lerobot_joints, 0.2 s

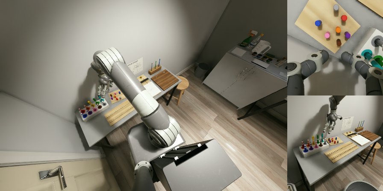R joints -21 55 -4 75 -12 59 -130, 681 214 918, -3 0 -100, -65 76 1, 24, tips 0 -25 175, 30 123 158, 0 23 178, -30 120 161. Torso joints 848. Base. Camera 2 129 1703, 48 -21 -85, -40 -92 0
{"j1.pos": -21.3, "j2.pos": 55.5, "j3.pos": -3.9, "j4.pos": 75.4, "j5.pos": -11.5, "j6.pos": 59.4, "j7.pos": -130.2, "grip.pos": 16, "thumb_x.pos": 0.0, "thumb_y.pos": -24.9, "thumb_z.pos": 175.5, "index_x.pos": 30.3, "index_y.pos": 122.9, "index_z.pos": 158.3, "middle_x.pos": 0.0, "middle_y.pos": 22.6, "middle_z.pos": 177.5, "ring_x.pos": -30.3, "ring_y.pos": 120.2, "ring_z.pos": 161.0, "t1.pos": 848.5, "forward.pos": 0.0, "left.pos": 0.0, "turn_left.pos": 0.0}

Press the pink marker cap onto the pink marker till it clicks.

{"j1.pos": -17.5, "j2.pos": 59.7, "j3.pos": -2.2, "j4.pos": 74.0, "j5.pos": -8.9, "j6.pos": 56.6, "j7.pos": -130.0, "grip.pos": 16, "thumb_x.pos": 0.0, "thumb_y.pos": -25.5, "thumb_z.pos": 176.3, "index_x.pos": 30.3, "index_y.pos": 124.9, "index_z.pos": 157.3, "middle_x.pos": 0.0, "middle_y.pos": 22.8, "middle_z.pos": 177.5, "ring_x.pos": -30.3, "ring_y.pos": 124.8, "ring_z.pos": 156.7, "t1.pos": 848.4, "forward.pos": -0.1, "left.pos": 0.0, "turn_left.pos": 0.0}
